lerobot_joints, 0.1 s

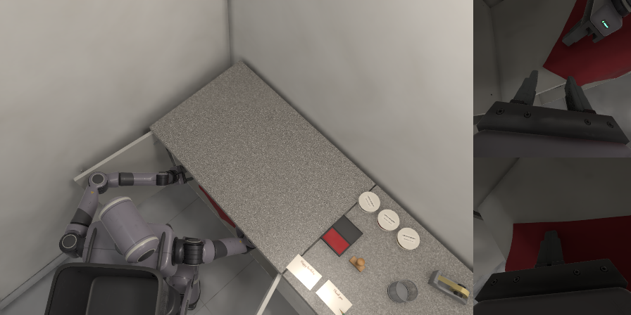R joints 21 49 -33 95 49 -43 -160, 542 -305 521, 66 27 -70, 18 -96 -20, 0. L joints 82 -2 -105 77 -131 39 22, 503 -162 603, 46 -54 -70, -89 -29 -37, 51. Torso joints 94. Camera -214 -472 2509, 39 4 -92, 6 -100 -1
{"right_j1.pos": 20.7, "right_j2.pos": 48.9, "right_j3.pos": -32.8, "right_j4.pos": 94.8, "right_j5.pos": 49.5, "right_j6.pos": -42.9, "right_j7.pos": -160.4, "right_grip.pos": 0, "left_j1.pos": 82.1, "left_j2.pos": -2.0, "left_j3.pos": -104.7, "left_j4.pos": 77.2, "left_j5.pos": -131.1, "left_j6.pos": 38.9, "left_j7.pos": 22.1, "left_grip.pos": 54, "t1.pos": 93.8}

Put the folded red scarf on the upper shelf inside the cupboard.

{"right_j1.pos": 23.4, "right_j2.pos": 46.5, "right_j3.pos": -32.5, "right_j4.pos": 89.6, "right_j5.pos": 47.4, "right_j6.pos": -43.2, "right_j7.pos": -158.7, "right_grip.pos": 0, "left_j1.pos": 82.1, "left_j2.pos": -2.0, "left_j3.pos": -104.7, "left_j4.pos": 77.1, "left_j5.pos": -131.0, "left_j6.pos": 38.9, "left_j7.pos": 22.0, "left_grip.pos": 54, "t1.pos": 93.6}
